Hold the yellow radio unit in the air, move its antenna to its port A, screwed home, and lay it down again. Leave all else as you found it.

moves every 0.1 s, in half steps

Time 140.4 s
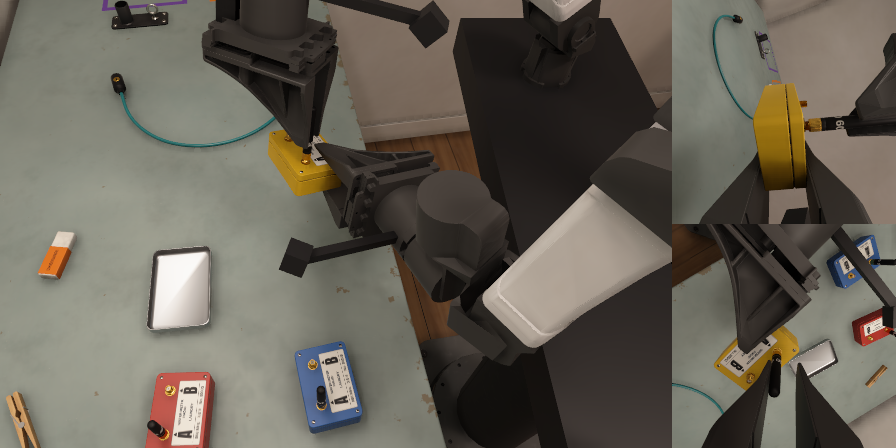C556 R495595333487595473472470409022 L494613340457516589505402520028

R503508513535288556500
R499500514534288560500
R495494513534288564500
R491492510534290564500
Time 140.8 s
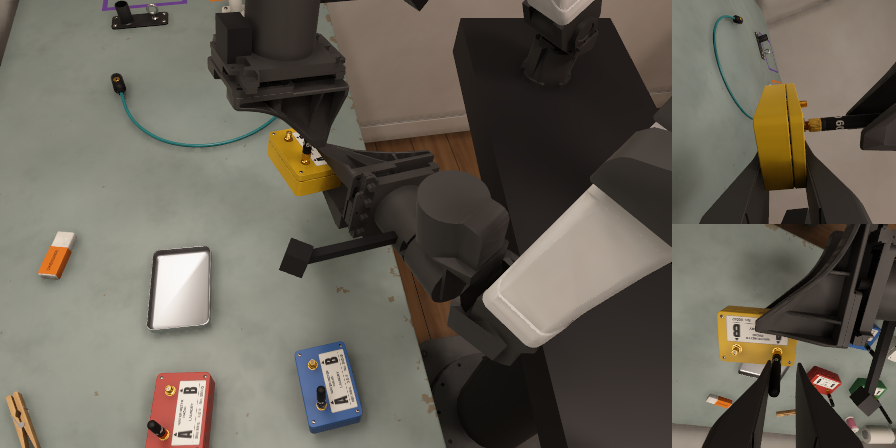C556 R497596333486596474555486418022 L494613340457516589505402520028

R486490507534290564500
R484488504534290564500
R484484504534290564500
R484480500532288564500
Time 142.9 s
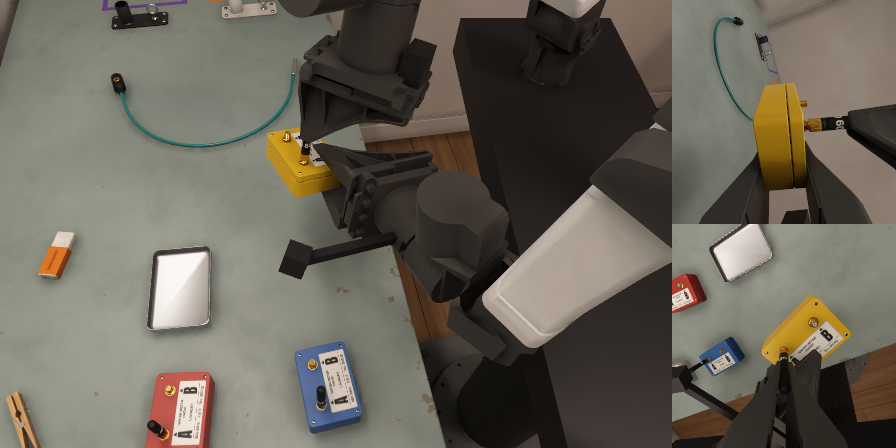C556 R495596334485596475544529585007 L494613340457516589505402520028

R504508501476672449500
R503508503473694444500
R505506503471706443500
R507506504469712443500
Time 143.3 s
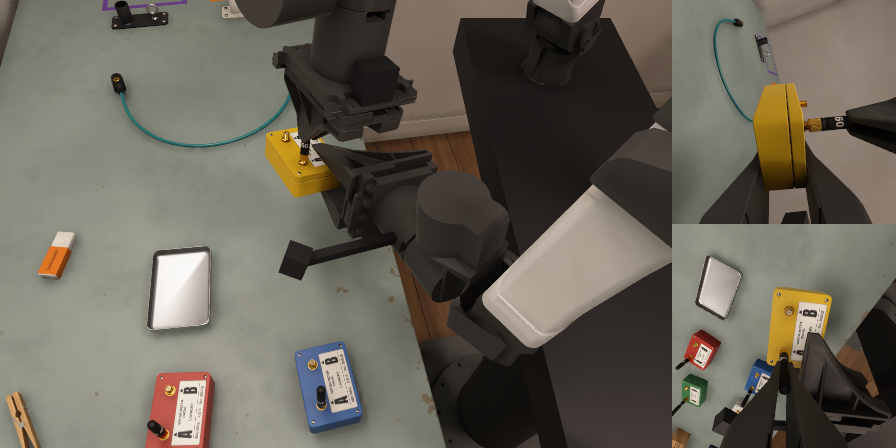C556 R495596334487596476591521536007 L494613340456515589505402519028

R510504502469716441500
R510504502469718441500
R508500500468718438500
R506492500466716440500
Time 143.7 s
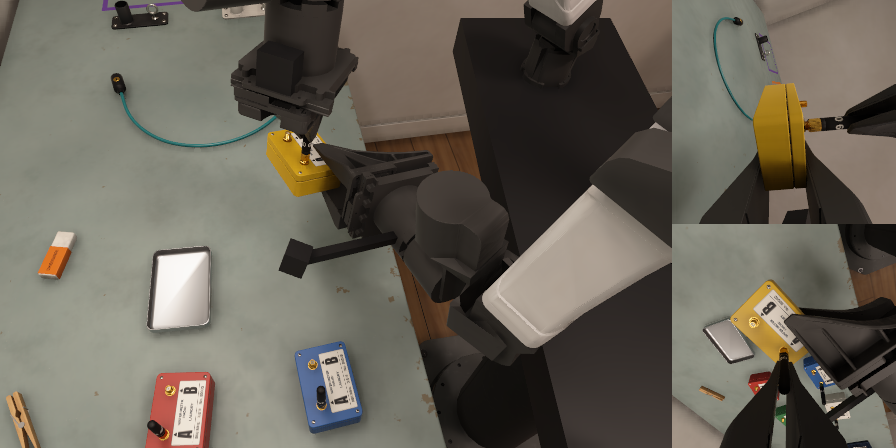C556 R495596335487596474588499453007 L494613340457516589505402520028

R503486497463714441500
R501484494463710441500
R500486492463710441500
R500484492463708441500
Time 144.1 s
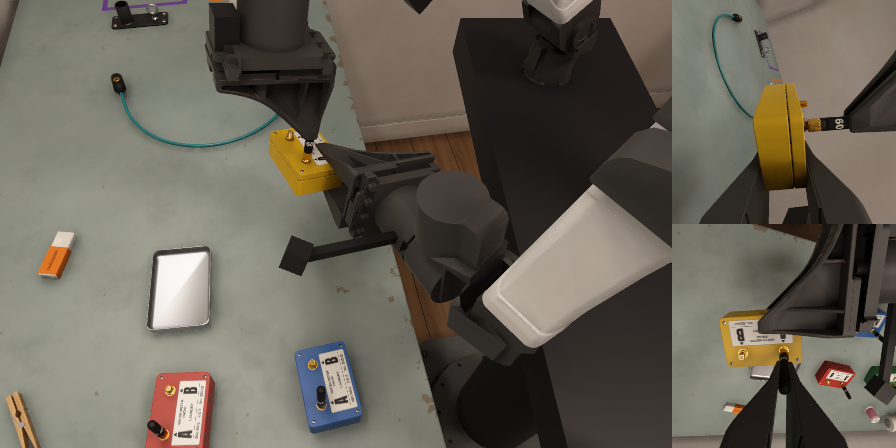C556 R495596335487595472521475405007 L495614341458517589506402521028

R500482492465706442500
R499482489466706440500
R499482489464704439500
R500482485465690444500
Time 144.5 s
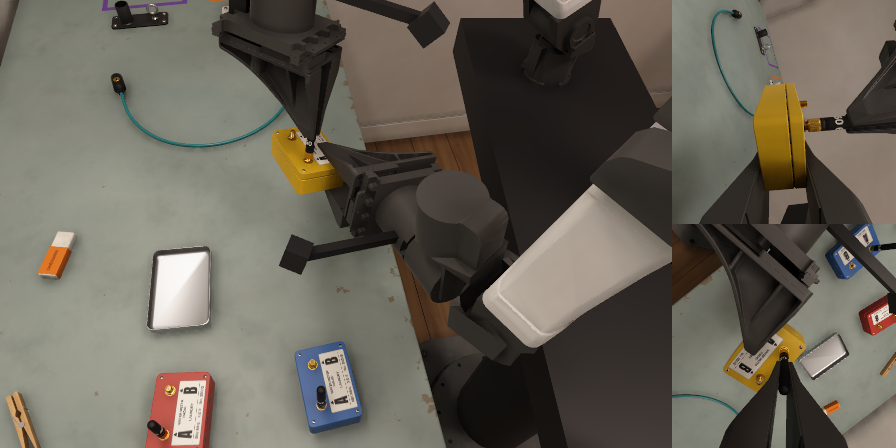C556 R496596336486595472442469425007 L495614341459517590506402521028

R500482484467672449500
R498484485471638458500
R495484486477602468500
R495484488483570479500
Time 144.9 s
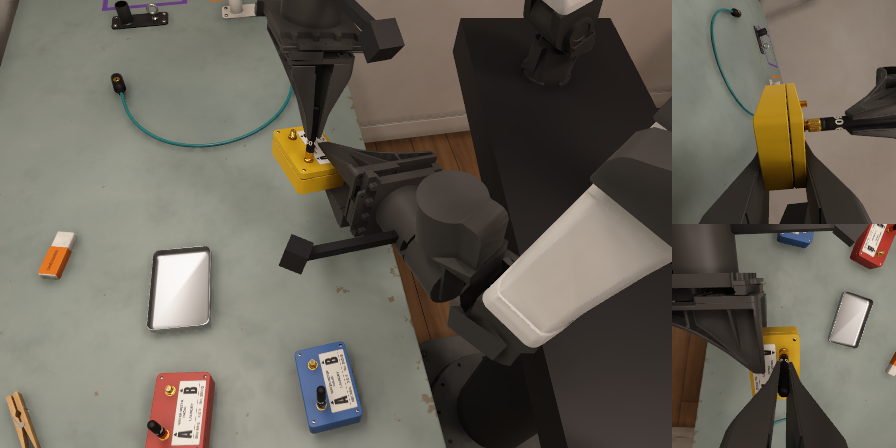C556 R496596335486595472405479478007 L495614341459517590505402521028

hold
hold
hold
R499484489490512500523
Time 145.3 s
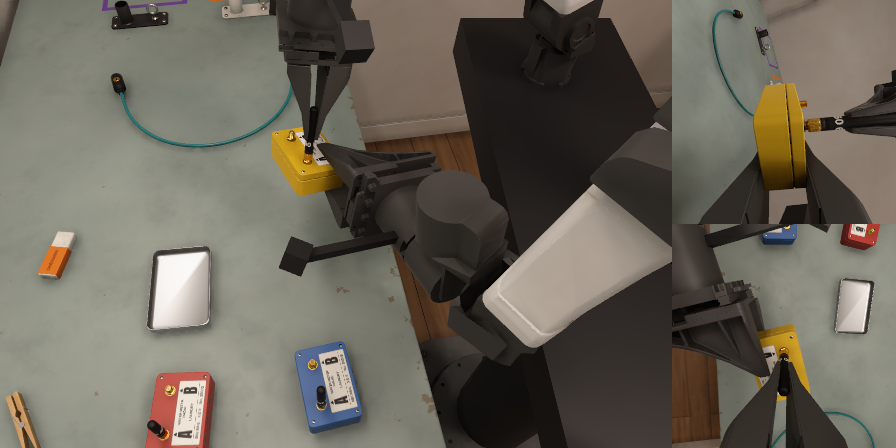C556 R496596335487595473402484493007 L495614341459517590504402520028

R500484490492510500500
R500484490
hold
R506486493495496503500
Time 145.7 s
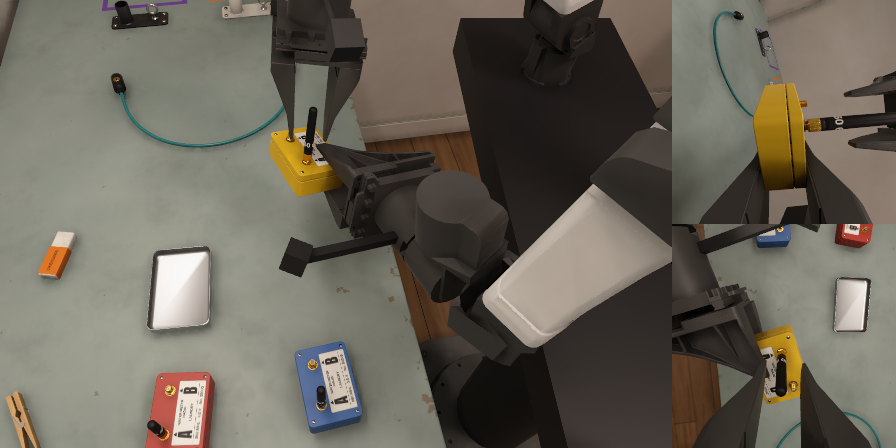C556 R495596335486595472401485497030 L495614341458517589504402520028

R508482500501462511500
R512478509510422519500
R513462516515380531500
R512448519519346540513
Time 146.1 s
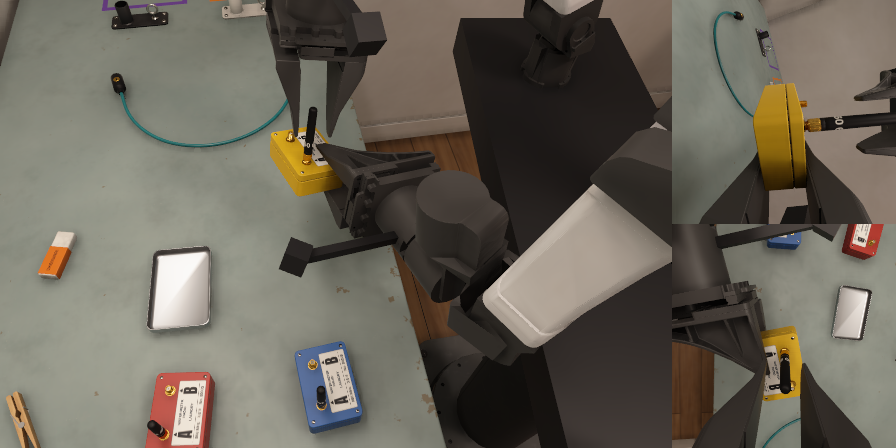C556 R496593335486595471404480480030 L495614341458517589504402520028

R507454531518324546500
R512466544515310549521
R511488554510304550500
R508508560505300553513
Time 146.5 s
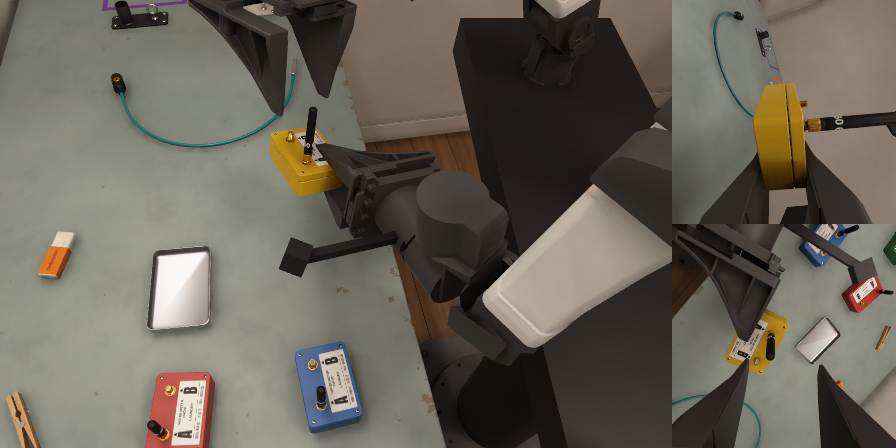C556 R493586337485593468444465425060 L495614341458517589504402520028

R497522553500298560500
R487530542493298568500
R487528534489298578500
R491520529483300584500
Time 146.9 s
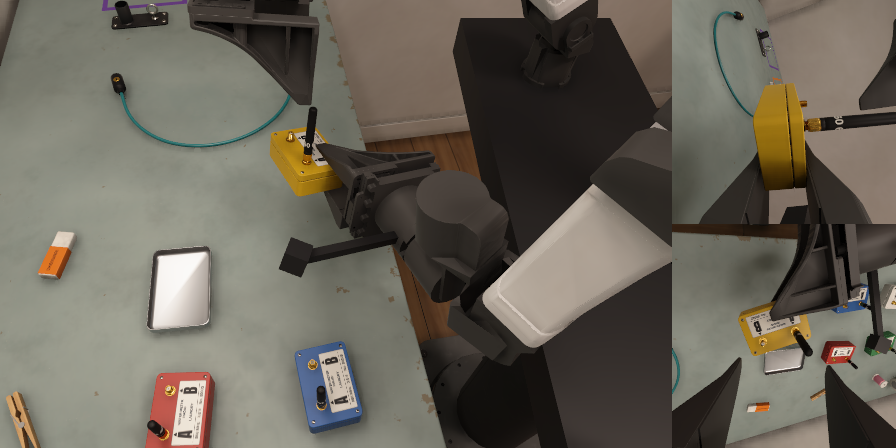C556 R493588343491592461511462408073 L495614341458517589504402520028

R490518522478304589500
R491522518474308595500
R488514516470312602500
R484506508465316609500
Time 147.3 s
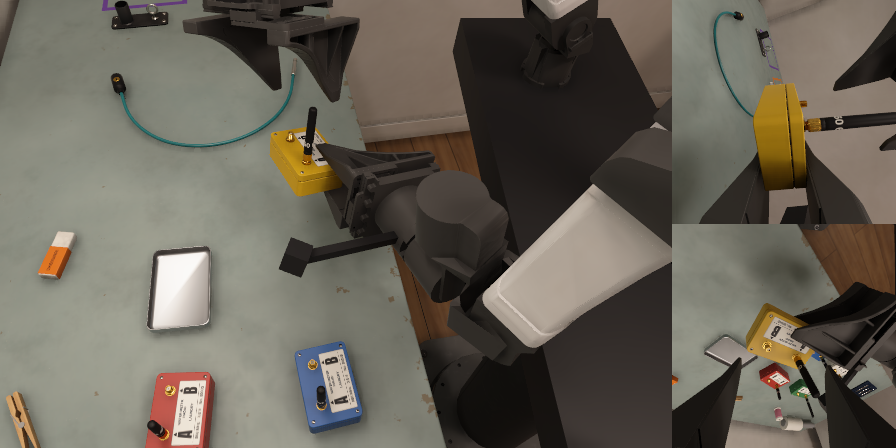C556 R493593347500587451581471449073 L495614341458517589504402520028

R479502503458330609500
R480506499456348602500
R484522498455382573500
R490536498458418543500
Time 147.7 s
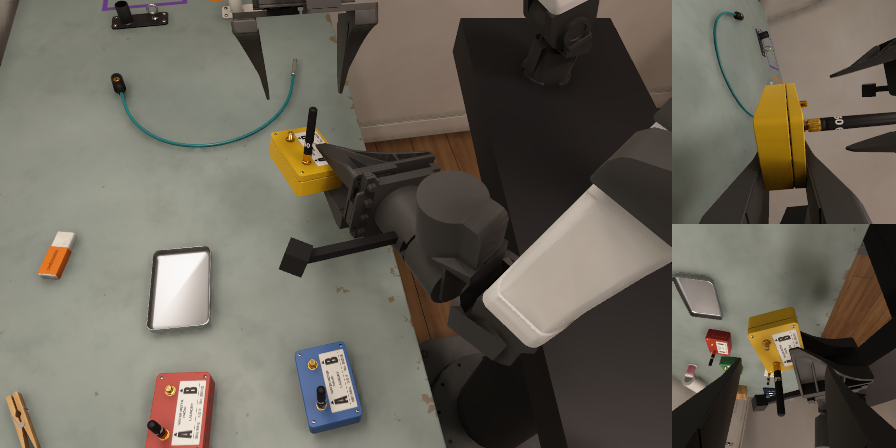C556 R493597350507579440598507520073 L495614341458517589504402520028

R495534497464446522500
R497528495467466508500
R501528494
R505528495481486493500
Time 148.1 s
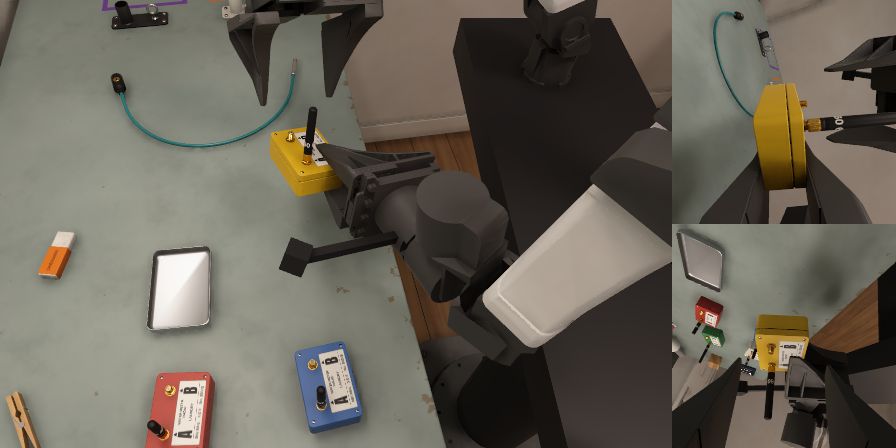C556 R491599351512572432590522538073 L495614341458517589504402520028

hold
R510514494489494493500
hold
hold
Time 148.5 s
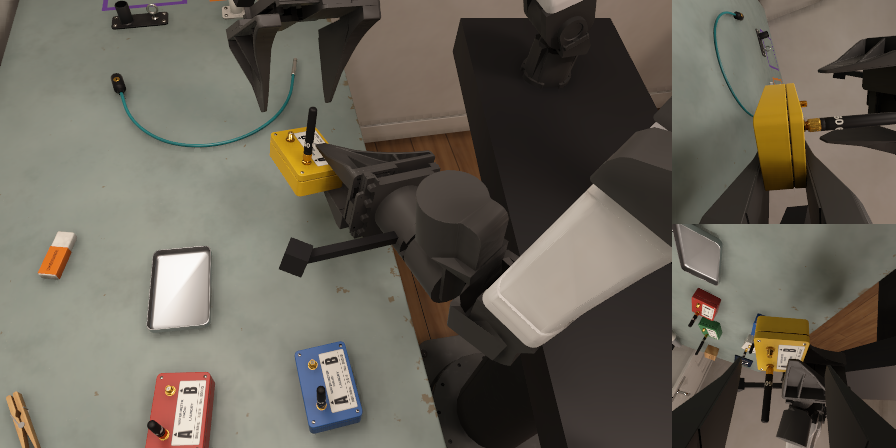C556 R491600350514569429589523540073 L495614341458517589504402520028

R505526487
R504540474
R503558462
R501570453495500495500
